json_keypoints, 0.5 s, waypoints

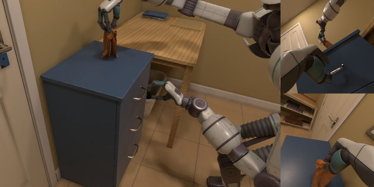R 871 -158 399, 0 1 -100, 69 72 0, 1, tips 19 41 154, 29 62 155, 6 64 154. L 603 -86 108, 86 -19 -47, -46 10 -88, 36, tips 22 -30 153, 30 -87 154, 6 -86 154. Base. Camera 587 892 759, 7 -82 -56, -98 -15 10
{"right": {"points": [871.7, -159.1, 519.3, 863.8, -166.2, 399.3, 878.6, -150.8, 399.3], "thumb": [18.7, 41.2, 153.6], "index": [29.4, 62.1, 154.7], "middle": [6.1, 63.8, 154.2]}, "left": {"points": [499.3, -62.9, 164.2, 589.7, -82.9, 82.9, 615.6, -88.5, 132.4], "thumb": [21.7, -29.8, 153.1], "index": [29.9, -86.5, 154.3], "middle": [5.6, -86.2, 154.3]}, "base": [0.0, 0.0, 0.000]}

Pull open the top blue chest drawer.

{"right": {"points": [853.9, -99.3, 501.4, 840.9, -115.1, 382.8, 854.5, -100.6, 381.0], "thumb": [24.5, 73.7, 141.6], "index": [28.9, 42.0, 146.0], "middle": [6.7, 54.8, 149.5]}, "left": {"points": [533.5, -74.4, 137.7, 624.8, -93.9, 57.3, 650.1, -99.4, 106.7], "thumb": [21.8, -29.7, 153.1], "index": [29.2, -86.2, 154.3]}}
